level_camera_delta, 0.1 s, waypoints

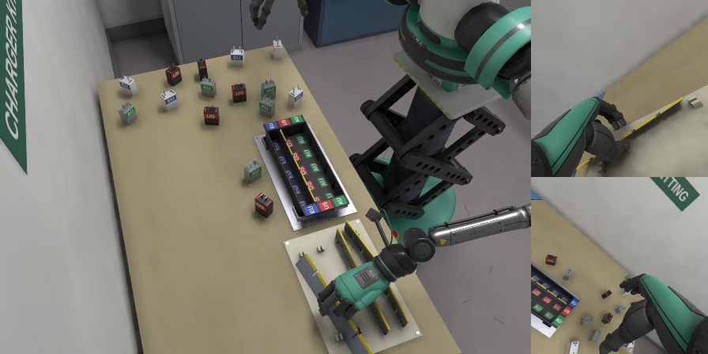R 40 618 923, 0 100 0, -92 0 -40, 96, tips 15 -12 123, 21 106 124, 4 106 125, -13 107 122, -28 104 102. L 143 915 343, -31 94 -16, 83 35 44, 22, tips 15 -28 125, 24 -65 125, 6 -66 126, -10 -40 66, -22 -39 60. Base. Camera 1751, 0 80 59, 100 0 0

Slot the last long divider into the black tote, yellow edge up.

R500500500 L497497499500499499501t500501499i500500500m500500500r500500499l500500499
